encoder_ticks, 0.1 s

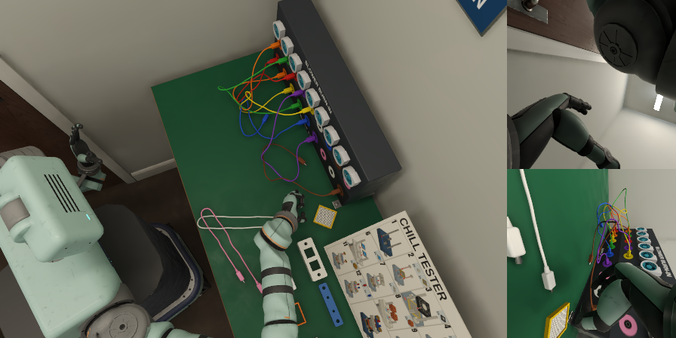R joints 94 76 -87 114 49 -46 28, 626 -219 862, 58 -33 -74, 50 86 1, 15, tips 14 20 90, 14 58 92, 5 37 61. L joints -30 23 -18 144 0 80 27, 238 229 1001, 48 -50 72, -5 -83 -55, 81, tips 13 10 103, 18 -89 104, 3 -90 105. Torso joints 138. Base. Camera 382 -311 1875, 18 25 -95, 81 -59 0
3116,2917,1063,3340,2604,1530,2371,15,14,20,90,14,58,92,5,37,61,1708,2315,1844,3681,2047,2954,2361,81,13,10,103,18,-89,104,3,-90,105,138,0,0,2048

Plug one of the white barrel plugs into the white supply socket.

3091,2924,1075,3402,2595,1443,2471,14,14,20,90,14,58,92,5,36,62,1708,2314,1844,3681,2048,2953,2361,81,13,10,103,18,-89,104,3,-90,105,138,0,0,2048
